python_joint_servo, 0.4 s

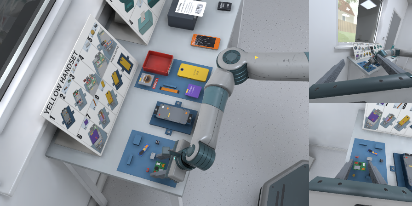R joints 79 2 -87 92 -138 93 89, 686 107 30, 59 -3 -81, -4 -100 0, 59. L joints 4 45 52 119 -68 79 -11, 472 464 287, 72 -69 -7, -65 -71 27, 128. Torso joints 597. Base. Camera 444 546 1407, 20 -43 -88, -96 -26 -10
right.servo_j([1.375, 0.041, -1.513, 1.603, -2.404, 1.628, 1.559])
right.gripper.move(0.059)
left.servo_j([0.070, 0.788, 0.905, 2.070, -1.194, 1.384, -0.197])
left.gripper.move(0.128)
torso.move(0.597)
base.move(0.000, 0.000, 0.000)

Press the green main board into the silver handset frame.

right.servo_j([1.360, 0.040, -1.525, 1.596, -2.420, 1.615, 1.564])
